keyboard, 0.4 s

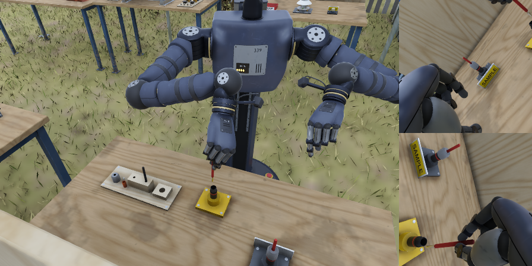R 17 528 508, -39 92 -8, 19 0 -98, 0, tips 15 37 123, 17 54 125, 6 45 63, -10 42 56, -22 42 51. L 299 521 546, -5 93 -36, 64 31 70, 28, tips 15 -17 125, 15 -76 125, 6 -43 74, -10 -40 66, -21 -39 59. Base. Camera 705, -3 64 77, 100 4 0

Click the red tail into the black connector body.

R> f4 k2 l1
